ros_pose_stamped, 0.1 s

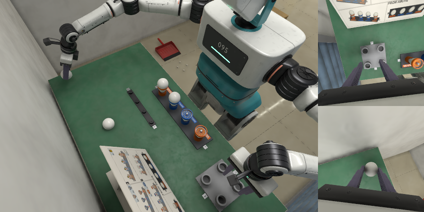R 662 -505 74, 35 -18 -92, -46 -89 0, 50. L 341 360 147, 0 0 -100, 0 -100 0, 64. Base. Camera 639 329 848, -30 -44 -85, -84 54 1
right_pose: {position: {x: 0.6624, y: -0.5053, z: 0.0738}, orientation: {x: 0.953, y: -0.230, z: 0.194, w: 0.046}}
right_gripper: {position: 0.0499}
left_pose: {position: {x: 0.3405, y: 0.3602, z: 0.1466}, orientation: {x: 1.000, y: -0.001, z: 0.000, w: 0.000}}
left_gripper: {position: 0.0639}
base: {forward: 0.0000, left: 0.0000, turn_left: 0.000}

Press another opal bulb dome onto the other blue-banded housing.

right_pose: {position: {x: 0.6384, y: -0.4697, z: 0.0979}, orientation: {x: 0.963, y: -0.188, z: 0.192, w: 0.039}}
right_gripper: {position: 0.0400}
left_pose: {position: {x: 0.3403, y: 0.3601, z: 0.1467}, orientation: {x: 1.000, y: -0.001, z: 0.001, w: 0.000}}
base: {forward: -0.0001, left: 0.0000, turn_left: 0.000}
